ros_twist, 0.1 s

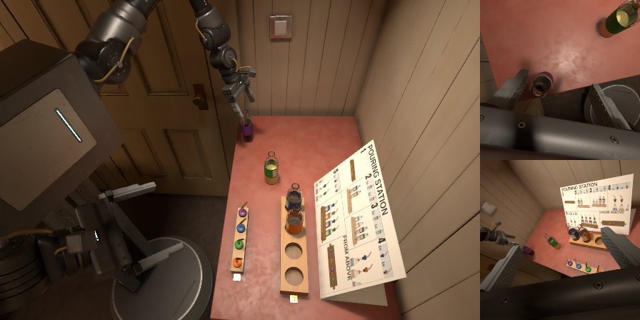R 444 6 515, 37 84 -40, 81 -50 -31, 110. L 257 617 225, 35 2 -94, -1 -100 -2, 85. Base. Camera 709 -110 944, -37 52 -77, 87 49 -8

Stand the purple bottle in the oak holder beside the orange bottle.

right_twist: {linear: {x: 0.000, y: 0.000, z: 0.000}, angular: {x: 0.00, y: 0.00, z: 0.00}}
right_gripper: {position: 0.110}
left_twist: {linear: {x: -0.131, y: 0.087, z: -0.079}, angular: {x: -0.10, y: -0.06, z: -0.17}}
left_gripper: {position: 0.086}
cmd_vel: {linear: {x: 0.000, y: 0.000}, angular: {z: 0.00}}
